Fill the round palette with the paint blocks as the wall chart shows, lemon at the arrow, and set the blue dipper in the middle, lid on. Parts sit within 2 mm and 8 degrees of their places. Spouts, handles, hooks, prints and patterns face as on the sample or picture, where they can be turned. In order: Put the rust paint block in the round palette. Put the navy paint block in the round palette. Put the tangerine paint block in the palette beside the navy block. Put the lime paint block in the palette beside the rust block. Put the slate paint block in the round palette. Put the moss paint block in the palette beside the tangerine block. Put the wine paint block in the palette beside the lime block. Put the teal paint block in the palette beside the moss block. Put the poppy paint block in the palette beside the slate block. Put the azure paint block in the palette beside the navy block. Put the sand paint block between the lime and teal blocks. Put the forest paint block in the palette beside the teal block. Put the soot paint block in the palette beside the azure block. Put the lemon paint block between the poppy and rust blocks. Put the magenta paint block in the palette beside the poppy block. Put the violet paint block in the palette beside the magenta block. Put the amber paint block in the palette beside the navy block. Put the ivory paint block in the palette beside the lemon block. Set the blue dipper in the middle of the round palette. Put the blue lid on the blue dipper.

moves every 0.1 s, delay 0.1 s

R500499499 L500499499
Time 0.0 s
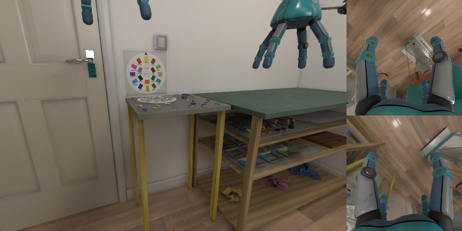C515 R560494341500600501413500451126t500427623i572500623m500572623r428500623e618454300 L471477305500600500587500549126t500573623i573500623m500427623r427500623e421442255 E470516

B501500497
B502500491
B504500480
R502498499 L502498499 B506499469
R502498499 B508498462
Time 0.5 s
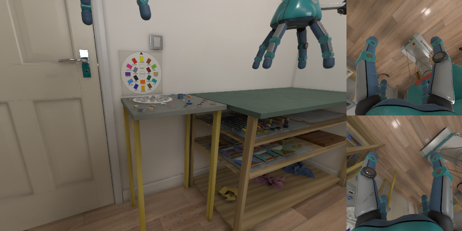C516 R566496343500600501411500453126t500427623i572500623m500572623r428500623e623456300 L476479309500600500589500546126t500573623i573500623m500427623r427500623e425444261 E470516

R501499500 B511497456
B513496448
B514494443
R501499499 L501499499 B515492443
L501499500 B516490444
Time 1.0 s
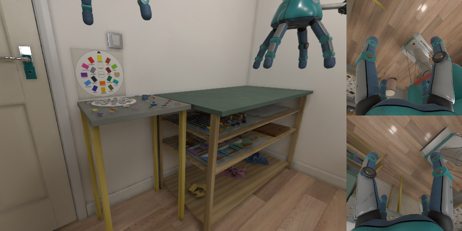C516 R569500343500600501411500455126t500427623i572500623m500572623r428500623e625459299 L478483312500600500589500545126t500573623i573500623m500427623r427500623e426448264 E470516

B518488443
B519486440
B519483440
B519481441
B520478442
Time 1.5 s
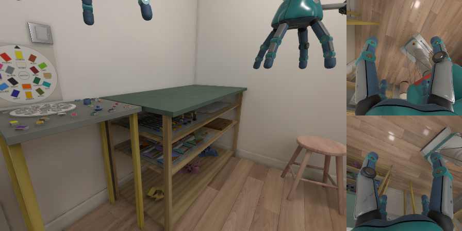C516 R573497340500600501409500459126t500427623i572500623m500572623r428500623e625456296 L481480312500600500591500541126t500573623i573500623m500427623r427500623e426444264 E470516

B521476444
B521474446
R500499501 B521472450
B520470456
B518469462
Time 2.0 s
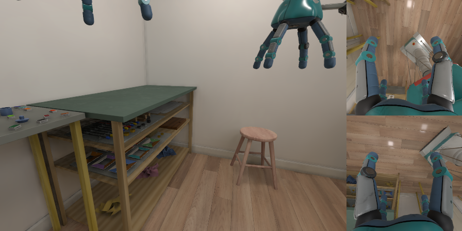C516 R568495340500600501410500457126t500427623i572500623m500572623r428500623e622455296 L477479310500600500590500543126t500573623i573500623m500427623r427500623e423443261 E470516

B515467468
B513465478
B511464487
B508463495
R500499500 B505462503
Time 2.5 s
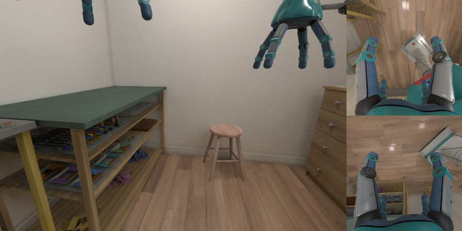C516 R565497349500600500412500452126t500427623i572500623m500572623r428500623e623456305 L476480314500600500588500547126t500573623i573500623m500427623r427500623e425445264 E470516

B503461512
R500498499 B504461513
B510461510
B519461514
B527461518
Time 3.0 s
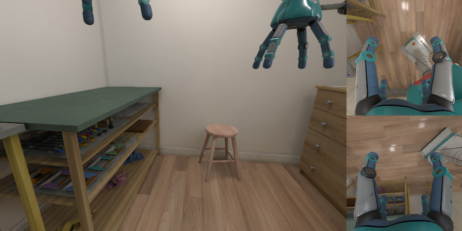C516 R564494349500600501413500450126t500427623i572500623m500572623r428500623e622454308 L476477312500600501587500549126t500573623i573500623m500427623r427500623e426442262 E470516

B535462518
B543462518
B550463517
B555464517
R500498499 B561465516
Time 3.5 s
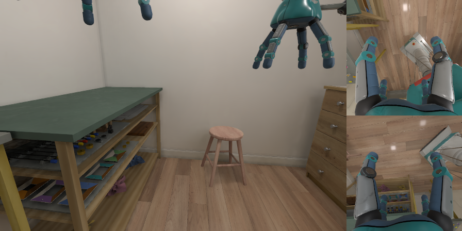C516 R559497353500600501413500451126t500427623i572500623m500572623r428500623e619457308 L470480317500600500587500549126t500573623i573500623m500427623r427500623e422445264 E470516

B565465516
B568466516
B569467516
B570468516
L500499499 B570469516
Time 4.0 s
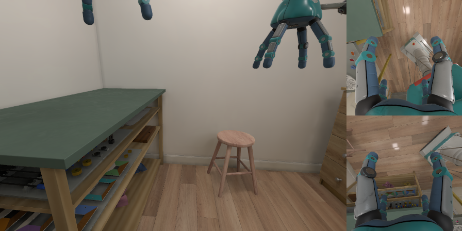C516 R560497350500600500413500451126t500427623i572500623m500572623r428500623e619457309 L471481314500600500587500549126t500573623i573500623m500427623r427500623e422445264 E470516

B567470516
B564471517
B560471517
B555472517
B549472518
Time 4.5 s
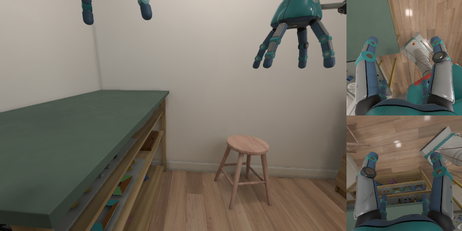C516 R560496351500600500413500451126t500427623i572500623m500572623r428500623e619456307 L471480315500600500587500549126t500573623i573500623m500427623r427500623e422444262 E470516

B542473519
B534473520
B525473521
B516474522
B507473523
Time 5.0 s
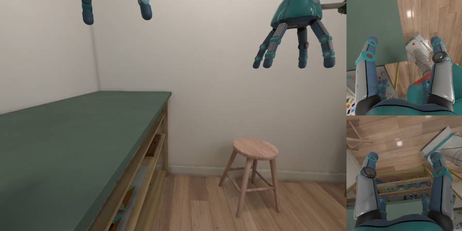C515 R562495348500600500414500450126t500427623i572500623m500572623r428500623e621455306 L474478311500600500587500550126t500573623i573500623m500427623r427500623e425443260 E470516

hold
R499499499 L499498499
hold
hold
R501498498
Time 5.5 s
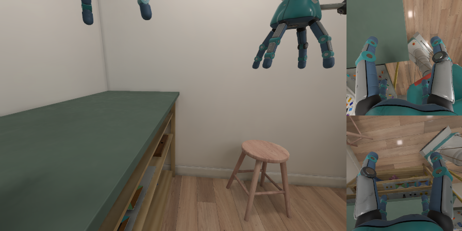C516 R563497347500600501413500451126t500427623i572500623m500572623r428500623e621457306 L474480310500600500587500549126t500573623i573500623m500427623r427500623e424445261 E470516

hold
hold
hold
hold
B500500500
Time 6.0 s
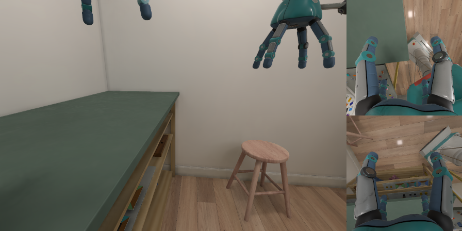C516 R563497347500600500413500451126t500427623i572500623m500572623r428500623e621457306 L474481311500600500587500549126t500573623i573500623m500427623r427500623e424445261 E470516

R500494499e500497500 L501494499e500495499
R500486499e500492501 L501486499e501487498
R501478498e500487502 L501477498e502480497
R501474499e500486502 L501473498e503477497
R500474500e499486503 L500474500e503478497
